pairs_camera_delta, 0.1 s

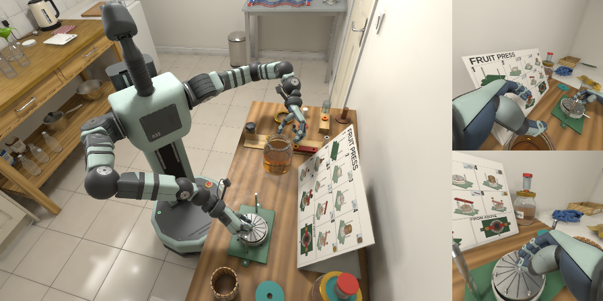R 82 251 871, 74 30 61, 32 63 -70, 4, tips 13 29 105, 20 47 106, 5 46 105, -9 36 47. L 226 -55 936, -51 86 7, -72 -47 51, 56, tips 13 -5 104, 20 -73 105, 6 -73 105, -8 -34 55. Base. Camera 894, -10 -67 -74

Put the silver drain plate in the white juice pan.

R: position x=-1 y=+1 z=+1 rotation rx=-2.0 ry=+3.7 rz=-3.1 grip=-4 thumb thumb_x=+3 thumb_y=+14 thumb_z=-5 index index_x=-2 index_y=-9 index_z=-3 middle middle_x=+0 middle_y=-7 middle_z=-3 ring ring_x=+0 ring_y=+0 ring_z=+0 | L: position x=+0 y=+0 z=+0 grip=+1 thumb thumb_x=+0 thumb_y=+0 thumb_z=+0 index index_x=+0 index_y=+0 index_z=+0 middle middle_x=+0 middle_y=+0 middle_z=+0 ring ring_x=+0 ring_y=+0 ring_z=+0 | base forward=+0 left=+0 turn_left=+0.0
